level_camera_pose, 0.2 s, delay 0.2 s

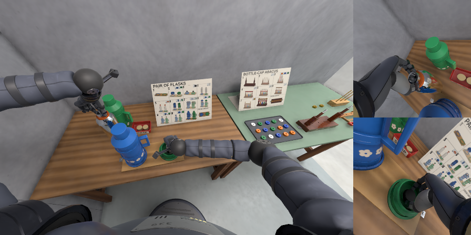R -45 663 325, 0 100 0, -40 0 92, 19, tips 15 23 124, 15 70 125, 7 45 63, -10 42 56, -22 42 51. L -346 389 370, 0 100 0, 89 0 -46, 33, tips 15 -23 124, 24 -68 125, 6 -73 126, -10 -43 56, -22 -42 51. Base. Camera 1482, 0 76 66, 100 0 0
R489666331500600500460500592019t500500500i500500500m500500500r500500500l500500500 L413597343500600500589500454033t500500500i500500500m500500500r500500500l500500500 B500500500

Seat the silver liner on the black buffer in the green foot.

R489666331500600500460500592022t500498500i500503500r500500501 L414597343500600500589500454018t503467489i497517494m499522490
